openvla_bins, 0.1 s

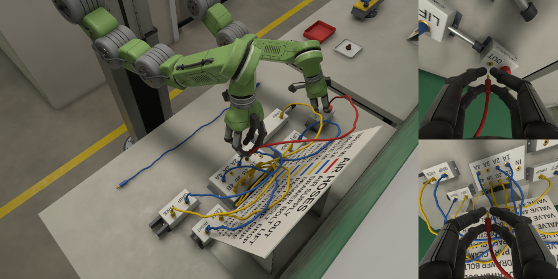R 99 19 762, 14 71 69, 86 -43 27, 4, tips 18 -10 146, 18 10 146, -18 12 147, -18 -12 147. L 418 -124 1063, 45 56 70, 16 -82 55, 4, tips 18 10 147, 18 -10 147, -18 -12 147, -18 11 147. Base. Camera 939, -1 -56 -83

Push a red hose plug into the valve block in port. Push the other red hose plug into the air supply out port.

127 125 130 127 128 129 8 128 128 128 128 128 128 128 128 127 128 128 128 128 128 128 128 128 128 8 128 128 128 128 128 128 128 128 128 128 128 128 128 128 128
